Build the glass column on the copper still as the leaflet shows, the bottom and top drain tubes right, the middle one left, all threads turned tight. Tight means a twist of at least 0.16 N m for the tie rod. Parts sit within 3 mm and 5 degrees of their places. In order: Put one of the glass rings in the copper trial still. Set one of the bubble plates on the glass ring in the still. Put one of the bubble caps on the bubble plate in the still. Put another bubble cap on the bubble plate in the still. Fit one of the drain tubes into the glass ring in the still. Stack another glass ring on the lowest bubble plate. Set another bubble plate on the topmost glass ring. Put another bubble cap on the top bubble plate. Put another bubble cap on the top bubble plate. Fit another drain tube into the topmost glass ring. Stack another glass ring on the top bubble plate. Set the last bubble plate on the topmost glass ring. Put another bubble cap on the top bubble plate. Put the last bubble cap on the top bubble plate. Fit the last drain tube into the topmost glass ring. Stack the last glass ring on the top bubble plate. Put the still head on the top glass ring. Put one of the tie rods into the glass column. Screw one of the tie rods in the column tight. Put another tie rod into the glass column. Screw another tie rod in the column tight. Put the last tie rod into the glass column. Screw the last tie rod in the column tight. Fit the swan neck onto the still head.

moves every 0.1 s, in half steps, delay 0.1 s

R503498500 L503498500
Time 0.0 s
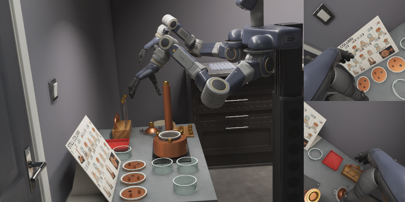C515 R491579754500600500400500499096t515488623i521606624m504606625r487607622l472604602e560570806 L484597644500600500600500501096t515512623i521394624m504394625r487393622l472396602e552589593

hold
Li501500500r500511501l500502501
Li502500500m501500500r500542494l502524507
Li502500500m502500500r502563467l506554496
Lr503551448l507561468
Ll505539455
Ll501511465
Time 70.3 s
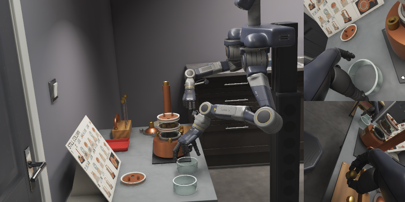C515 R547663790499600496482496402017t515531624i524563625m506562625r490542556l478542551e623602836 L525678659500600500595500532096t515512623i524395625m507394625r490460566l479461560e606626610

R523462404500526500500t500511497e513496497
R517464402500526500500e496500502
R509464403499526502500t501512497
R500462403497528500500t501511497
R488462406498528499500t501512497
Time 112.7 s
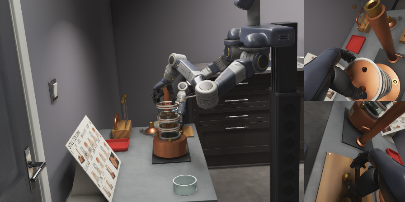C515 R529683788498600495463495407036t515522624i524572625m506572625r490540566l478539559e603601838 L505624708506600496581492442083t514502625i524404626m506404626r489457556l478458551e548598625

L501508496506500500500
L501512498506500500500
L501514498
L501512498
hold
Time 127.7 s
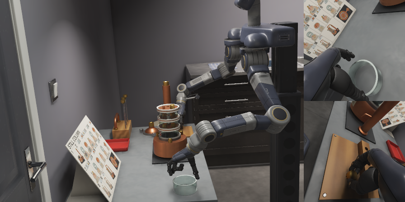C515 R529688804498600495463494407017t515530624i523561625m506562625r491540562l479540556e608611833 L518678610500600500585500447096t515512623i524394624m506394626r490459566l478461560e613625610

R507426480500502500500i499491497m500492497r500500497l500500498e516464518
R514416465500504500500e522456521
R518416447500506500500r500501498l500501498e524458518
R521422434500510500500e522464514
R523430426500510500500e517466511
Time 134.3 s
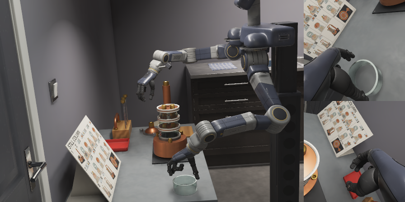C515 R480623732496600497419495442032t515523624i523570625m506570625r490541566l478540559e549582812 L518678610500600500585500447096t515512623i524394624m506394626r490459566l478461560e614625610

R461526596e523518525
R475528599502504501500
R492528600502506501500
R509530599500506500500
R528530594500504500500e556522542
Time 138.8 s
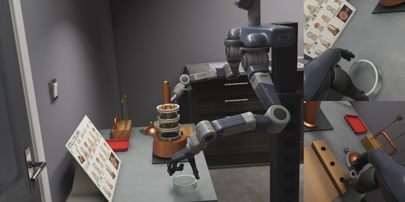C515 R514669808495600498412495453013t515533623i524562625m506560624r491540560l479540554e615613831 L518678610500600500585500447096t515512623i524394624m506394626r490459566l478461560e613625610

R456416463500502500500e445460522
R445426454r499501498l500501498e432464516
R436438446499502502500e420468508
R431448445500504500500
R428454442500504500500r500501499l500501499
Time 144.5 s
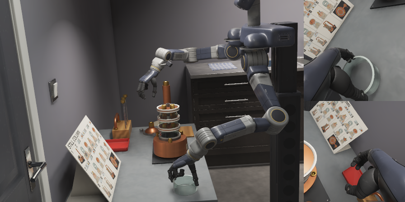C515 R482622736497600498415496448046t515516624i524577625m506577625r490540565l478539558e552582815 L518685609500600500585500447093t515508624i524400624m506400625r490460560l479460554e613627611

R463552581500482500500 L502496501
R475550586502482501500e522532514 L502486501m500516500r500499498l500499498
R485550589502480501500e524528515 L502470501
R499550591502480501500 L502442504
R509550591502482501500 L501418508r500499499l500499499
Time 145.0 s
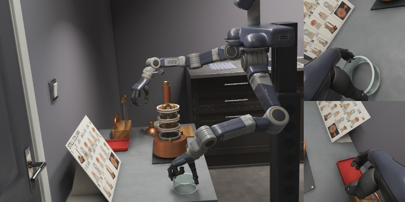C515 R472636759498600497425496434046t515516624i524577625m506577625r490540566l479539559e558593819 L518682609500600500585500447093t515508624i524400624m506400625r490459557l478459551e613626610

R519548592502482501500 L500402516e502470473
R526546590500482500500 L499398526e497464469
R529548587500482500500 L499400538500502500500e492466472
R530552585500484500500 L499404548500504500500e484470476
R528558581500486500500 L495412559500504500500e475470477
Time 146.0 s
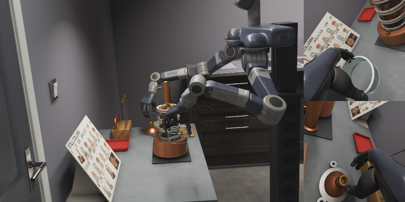C515 R483669803498600496447496415046t515516624i524577625m506577625r490540566l479539559e571608822 L515635635501600500583499444093t515508624i524400624m506400625r490458556l478458551e605611599

R503514500 L493452596502506501500e431472495
L493452596500504500500e422470503
R502498501 L493450596500504500500e418468507
L493452596502506501500e415462515
L493452596502506501500e411458522
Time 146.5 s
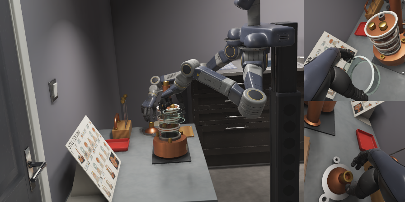C515 R483673803498600497447497415046t515516624i524577625m506577625r490540566l479539559e570609820 L513623659500600499580499440093t515508624i524400624m506400625r490458556l478458551e585602598

L494452594500504500500e409456531
L493454596500504500500e410456539
L491458597502506501500e415456549
L493468596502506501500
L494480591500504500500
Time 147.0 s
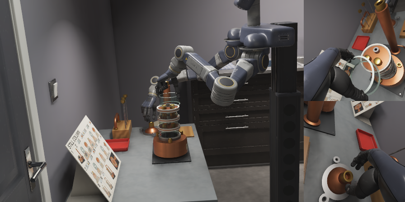C515 R483673803498600497447497415046t515516624i524577625m506577625r490540566l479539559e570610821 L510609689500600500577500436093t515508624i524400624m506400625r490458556l478458551e560590607

L496504570500504500500
L498524546
L500530521
L502526504t503463503i498522502m501516500r499499499
L503516497
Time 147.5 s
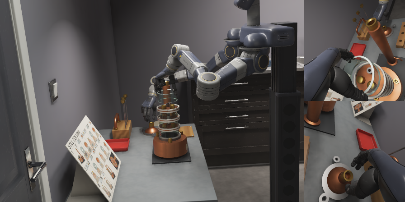C515 R483674804498600497447497415046t515516624i524577625m506577625r490540566l479539559e570609821 L508612706500600499575499434093t515508624i524400624m506400625r490458556l478458551e549588619

L503504497502500501500
hold
hold
hold
hold
R504498495 L504500495t500463502
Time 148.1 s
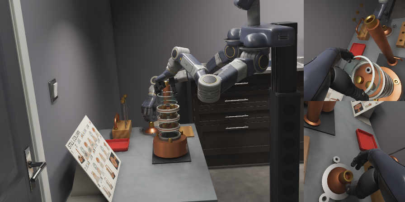C515 R483673804498600497447497415046t515516624i524577625m506577625r490540566l479539559e570609821 L508614706500600500575500434093t516508624i524400625m506400625r489457556l478458550e550590618

R502498494 Le502494494
hold
hold
hold
L501504498497500500500
L500510497
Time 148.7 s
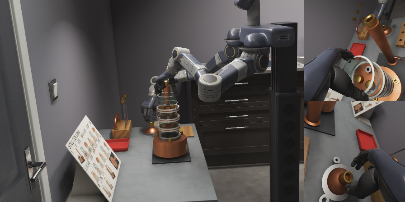C515 R483673803498600497447497415046t515516624i524577625m506577625r490540566l479539559e570610821 L508614706500600500575500433093t516508624i524400624m506400625r489457556l478458550e550589617

L503518497497500500500
R503496497 L503522497
L501520498
L501516498
L503508500
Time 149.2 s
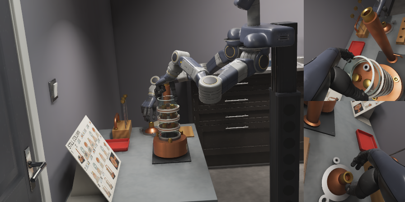C515 R483673803498600497447497415046t515516624i524577625m506577625r490540566l479539559e570610821 L508619705500600498575499434093t516508624i524400624m506400625r489457556l478458550e551592618

hold
hold
R503506500 Lt500461502i498524502m501518500
R503514500 L501500498t500471503i498518502m501513500
R501522498 Lt500490502i499506501m500505500
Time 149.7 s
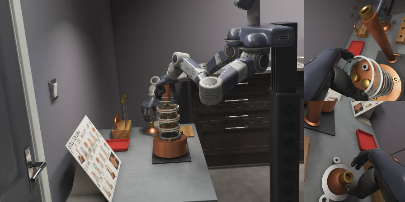C515 R483674803498600497447497415046t515516624i524577625m506577625r490540566l479539559e570610820 L508620706500600498575499434093t516508624i524400624m506400625r489457556l478458550e551592618

R501526498 Lt500501500i500499500m500499500
R501524498 Lt500502500i500498500m500498500
R501516498t500504500i500496500m500497500e491498495 L503498500t500502499i500497500m500497500
Rt500512500i500488500m500489500 L504486498t500501499i500497500m500496500
Ri500488500 L503474497i500495499r500502504l501502502
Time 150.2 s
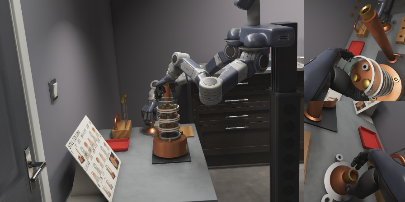C515 R483680803498600497447497415045t515517624i524576625m506576625r490540566l479539559e568611818 L508620706500600498575499434096t515511623i524397624m506397625r489457556l478458550e551592618

R503498500t500510500i500488500m500489500 L500462487500502500500t500501500i500498500r500501504l501502505
Rt500502500i500497500m500496500 L498456472m500499500r500502507l500501504
Rt501504499i499496499m500499499 L492464444501506498500l500501506e525488467
Rt502518495i498490497m500493497r500500498l500500498 L486480417501510498500r500500504e543504455
Rt503529489i497484494m500487494r500500497 L483496402502510501500r500500502l501500504e555516450
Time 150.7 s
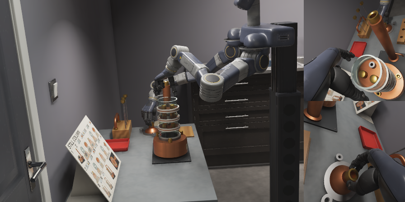C515 R483680803498600497447497415026t515526624i524566626m506566625r490540566l479539559e568611818 L507611699500600498573499432096t515512623i524393624m506394625r490459562l478460556e553588614

Rt504532487i497482493m500485493l500500497 L483508399502510501500r500500502l501500502
Rt504526491i498484495m500487495r500500497 L481514398501510498500
Rt504522493i498485496m499489496r500500497l501501498 L483522402501510498500r500500501
Rr500500497l501501498 L485526412500510500500r500500501e542522481
Rt503523492r500500497l501501498 L488528427500508500500e532516487
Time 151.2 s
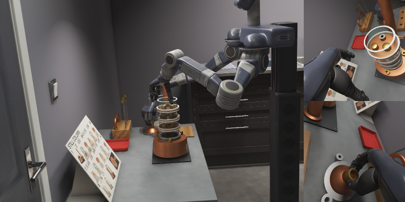C515 R483681803498600497447497415023t515528624i524566626m506565625r490540562l479540556e568611818 L501614671500600500566500425096t515512623i524394624m506394625r490459565l479461560e568596603

Rt504525492i498484495m500488496l500500498 L493528455500504500500e519516495
Rt504528490i498483494m500487495r500501497l500500498 L498524480
Rt504527490m500488495l500500498 L501512496
R503498500t504523492i498486495m500490496 L503502500
Rr499501499l500501499
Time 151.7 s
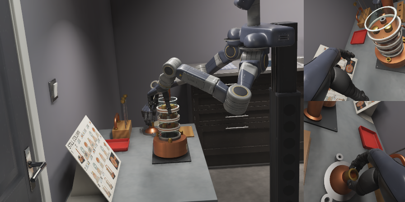C515 R483681803498600497447497415022t514528624i524565626m506564625r491541558l479541553e568611818 L499620660500600500563500422096t515512623i524394624m506394625r490459566l479461560e574599601

Rl500501499
hold
Rr500502499
L502498501
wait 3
R503486500
R503468500
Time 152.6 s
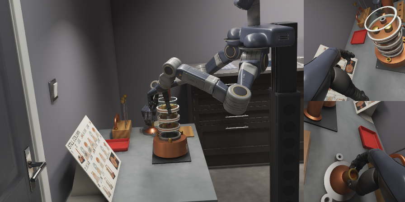C515 R483680803499600497447497415023t515527624i524565626m506564625r490543556l478542551e568611818 L499620661500600500563500422096t515512623i524394624m506394625r490459566l479461560e574599601

R500440497t503525491i497485495m500489495
R498414493t503529489i497483494m500488494
R494398485t504532488i497481494m499486494
R489394475t504533486i497481493e492458519
R481398466m499486494e481454510 L503500500
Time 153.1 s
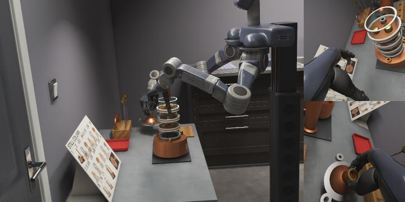C515 R482664802498600497447497415022t515527624i524565626m506564625r490543556l478542551e570606823 L499620661500600500563500422096t515512623i524394624m506394625r490459566l479461560e574599601

R475404458500502500500e473456501
R470412446499504502500e467458493
R465420436e457460482
R458432428500502500500e448462469
R455442423500504500500e444464461
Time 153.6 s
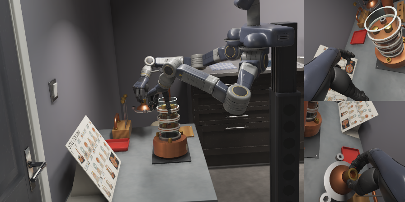C515 R473637787498600497446496416022t516528624i524565626m506564625r490543556l478542551e563594823 L499621661500600500563500422096t515512623i524394624m506394625r490459566l479461560e574599601

R453450419500504500500e446466452
R453456416500504500500e445468444
R458456413499504502500e450470442
R467452412500504503500e455468444
R478450411502506501500e463466448
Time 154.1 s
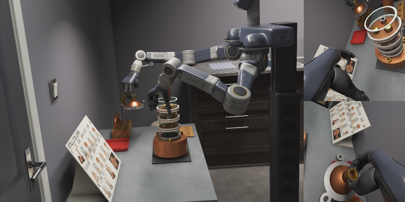C515 R460625763498600497442496418022t516528624i524565626m506564625r490543556l478542551e548585810 L499621661500600500563500422096t515512623i524394624m506394625r490459566l479461560e574599601

R491448409500506500500e472470453
R508446410499506502500e480470468
R525446414e490474481
R543446421500504500500e495474491
R557448425500506500500e498470499
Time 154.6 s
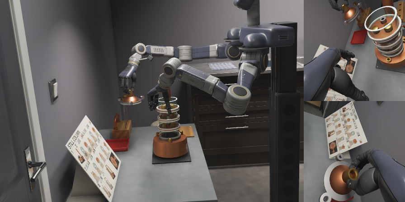C515 R459613740498600497439496421022t516528624i524565626m506564625r490543556l478542551e542577800 L499621661500600500563500422096t515512623i524394624m506394625r490459566l479461560e574599601

R570452436500506500500e504470508
R579454443499504502500e507472514
R585456449500504500500e507472511
R587458453498504499500t503532487i497480493e506470508
R588462454498504499500e506470505
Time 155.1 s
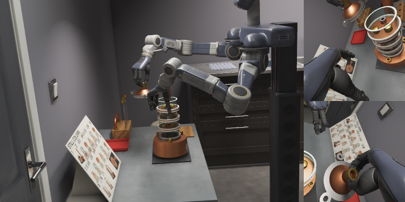C515 R481600721497600498435497424022t516528624i524565626m506564625r490543556l478542551e543568803 L499621661500600500563500422096t515512623i524394624m506394625r490459566l479461560e574599601

R590466452500504500500e503468497
R588476451500504500500e501468493
R583488454498504499500e497476487
R566510464e496490489
R545526478
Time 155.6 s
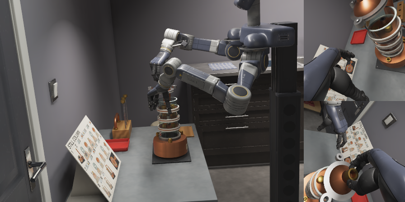C515 R504595708497600497432496427022t515528624i525565626m506564625r490543556l478542551e545560803 L499621660500600500563500422096t515512623i524394624m506394625r490459566l479461560e574599601

R522530492500502500500
R508526499
R503512503
R503500503
hold
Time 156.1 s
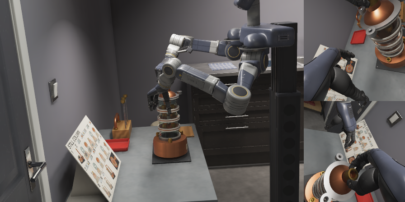C515 R508602706497600497431496427022t515528624i525565626m506564625r490543556l478542551e544562803 L499621661500600500563500422096t515512623i524394624m506394625r490459566l479461560e574599601

hold
hold
hold
R502496504
R503496505 L503498503
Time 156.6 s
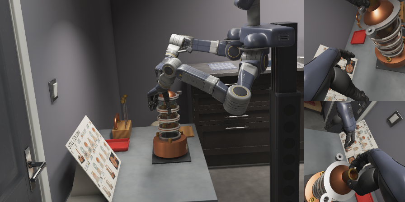C515 R508602706497600497431496427022t515528624i525565626m506564625r490543556l478542551e544562803 L499621661500600500563500422096t515512623i524394624m506394625r490459566l479461560e574599601

hold
hold
hold
R502502501500496500500
R500508503500494500500
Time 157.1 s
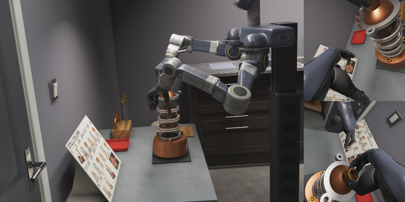C515 R508602706497600497432496427022t515528624i525565626m506564625r490543556l478542551e544562803 L499621661500600500563500422096t515512623i524394624m506394625r490459566l479461560e574599601

R502514504500496500500
R503514503
R504508501
hold
hold
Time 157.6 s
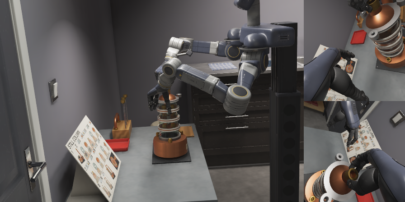C515 R508606706497600497434496425022t515528624i525565626m506564625r490543556l478542551e544565804 L499621661500600500563500422096t515512623i524394624m506394625r490459566l479461560e574599601

R502500501t502524492i497484495m500489496
Rt501509498i499495499m500496499
Rt500499500i500501500m500501500
Rt500498500i500502500m500502500
R503500503t500498500i500503500m500503500
Rt500497500i500504500m500504500
Rt500492500i499509500m500509500r500498504l500499501
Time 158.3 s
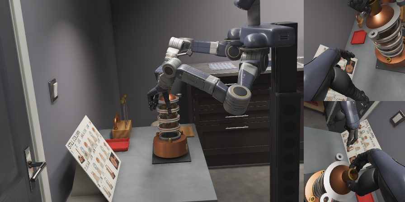C515 R508606706497600498434496425028t515525624i525568626m506567625r490543556l478542551e544565804 L499621661500600500563500422096t515512623i524394624m506394625r490459566l479461560e574599601

Rt500493500i499507499r500499503l500498505
Rt500496500r500498507l500499504
Rr500500504l500499503
R503496500r500500504l500500502
R502488501r500500502
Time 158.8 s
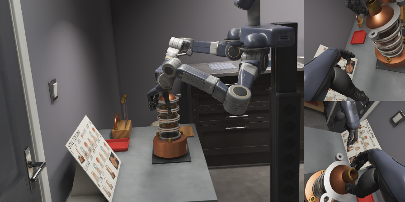C515 R508606706497600498434496425042t515518624i524576625m506575625r490541562l478540555e544565804 L499621661500600500563500422096t515512623i524394624m506394625r490459566l479461560e574599601

R503478503i500499500r500500502l501500502e501486498
R498478506r500500502e503486503
R488484511499502502500r500500502l500500502
R472494524500506500500r500499501l500500502
R454504540500508500500
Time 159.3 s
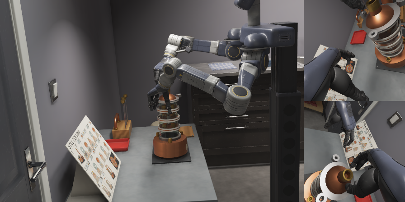C515 R506602708497600497433496426042t515518624i524575625m506575625r490541566l478540558e544563804 L499620661500600500563500422096t515512623i524394624m506394625r490459566l479461560e574599601

R436512551500512500500
R426518560500514500500e509516518
R423520563500514500500e507514514
R423520563500514500500e504518508
R426522563500514500500e500522503
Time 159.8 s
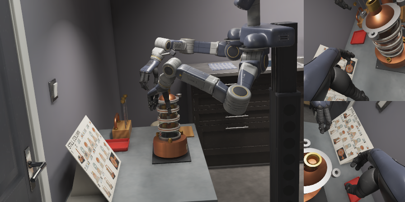C515 R488606721498600498425497434042t515518624i524575625m506575625r490540566l478540560e546566808 L499621661500600500563500422096t515512623i524394624m506394625r490459566l479461560e574599601

R431522567500514503500e500518503
R434522572500514503500
R437522578500514500500
R443522580500514500500
R449522583500516503500e505516507
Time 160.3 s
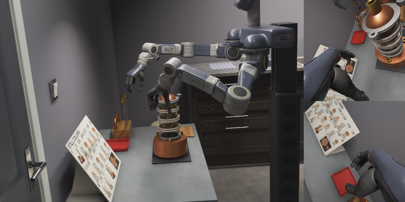C515 R468612740498600498417497444042t515518624i524575625m506575625r490540566l478540560e547572810 L499620661500600500563500422096t515512623i524394624m506394625r490459566l479461560e574600601

R452522585500516503500e506510508
R457522589500514500500e505514504
R461522593500514500500e505516504
R464522593502514501500 L502498501
R467526592502514501500
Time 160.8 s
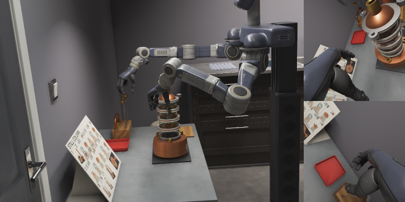C515 R453620767497600498409497458042t515518624i524575625m506575625r490540566l478540560e549576812 L499621661500600500563500422096t515512623i524394624m506394625r490459566l479461560e574599601

R469526589500514500500
R473530579500512500500
R478534563502510501500
R488530539
R497524516
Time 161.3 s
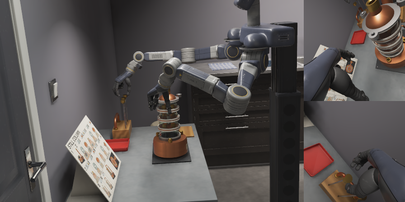C515 R445628788497600499405497468042t515518624i524575625m506575625r490540566l478540560e548581810 L499620661500600500563500422096t515512623i524394624m506394625r490459566l479461560e574599601

R500512503499502502500
hold
hold
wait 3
R504498498
Re497492497
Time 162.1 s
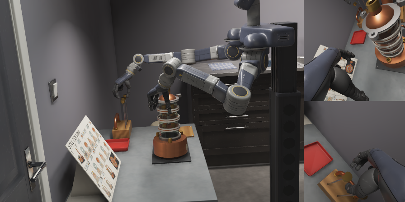C515 R444631790497600499405496469042t515518624i524575625m506575625r490540566l478540560e548583809 L499620661500600500563500422096t515512623i524394624m506394625r490459566l479461560e574599601

hold
hold
hold
R503504500
R503512500
R503522500
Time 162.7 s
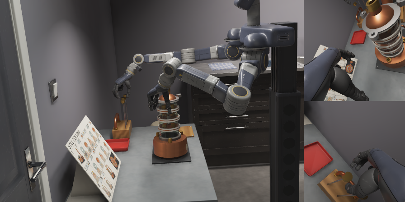C515 R444631790496600499405496469042t515518624i524575625m506575625r490540566l478540560e548582810 L499620661500600500563500422096t515512623i524394624m506394625r490459566l479461560e574599601

R504526501
R504524501
R503516500
R503506500
hold
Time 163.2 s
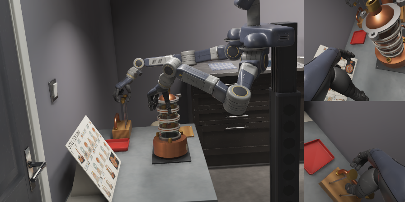C515 R444638790497600499405496469042t515518624i524575625m506575625r490540566l478540560e548586809 L499620661500600500563500422096t515512623i524394624m506394625r490459566l479461560e574599601

Rt500504500i500497500m501496500
Rt500512500i500489500m501488500
Ri500489500
Rt500510500i500490500m500493500
Rt501507498i499498499m499497498r500500499l500500499
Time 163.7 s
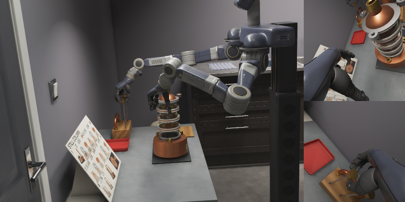C515 R444638790496600499405496469024t515527624i524566625m507566625r490540566l478540560e548586809 L499620661500600500563500422096t515512623i524394624m506394625r490459566l479461560e574599601

Rt502519493i498493497m499492496r500500497l500500498
Rt503531487i497487495m499486493l501500497
Rt503531487i498484495m499485494r500500497
Rt503530487i498482494m500484493r500500497l501501498
R504486498r500500497l500500498
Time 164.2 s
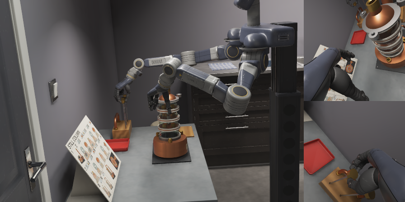C515 R444638790497600499405496469020t515531623i524566625m506565624r490540563l479540557e548586809 L499621661500600500563500422096t515512623i524394624m506394625r490459566l479461560e574599601

R504472498t503530487r500500497l500500498
R503450500r500500497l500500498
R504430501
R506416500501498498500r500501498l500501498
R508412499e493450496
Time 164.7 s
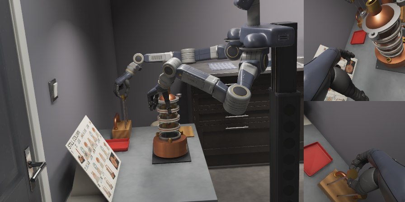C515 R444630790496600499405496469019t515530624i525565625m507564624r490540559l479540554e548581810 L499620661500600500563500422096t515512623i524394624m506394625r490459566l479461560e574599601

R521426494500498500500e505458512
R540450492500496500500r499501499l500501498
R563478490500492500500
R578500488499490502500
R576520488497492500500m498485494r500501499
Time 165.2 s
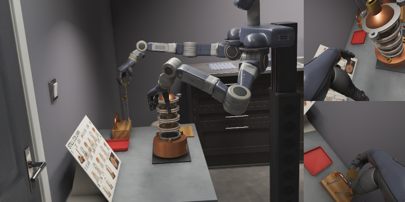C515 R453612788497600500406497465019t515530624i525565625m507564624r490541557l478542551e553573818 L499621661500600500563500422096t515512623i524394624m506394625r490459566l479461560e574599601

R562532489498494499500e537518534
R535532493
R512524495
R504512498498498499500
R503502500
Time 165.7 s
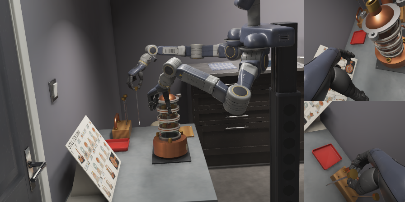C515 R465619786496600499408496461019t515531624i524565625m505564625r490542556l478542551e563578827 L499620661500600500563500422096t515512623i524394624m506394625r490459566l479461560e574599601

R503498500500500500500
hold
hold
R503492500e497494497 L503494500e497492500
R503482500e497482497 L503484500e497482500
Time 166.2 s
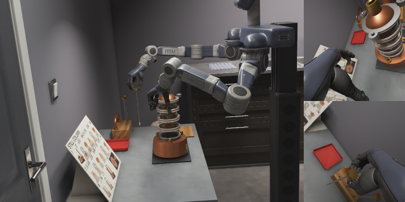C515 R466620786497600498408497460019t515531624i524565625m505564625r490542556l478542551e563579827 L499620661500600500563500422096t515512623i524394624m506394625r490459566l479461560e574599601

R503470500e497472497 L503472500e497472503
R503460500e497464497 L503462500e497462503
R503454500e497458497 L503454500e496456502
R503446500e497456497 L503446500e492452501
R503450500t502530487r500501500e497458497 L503450500e493456502
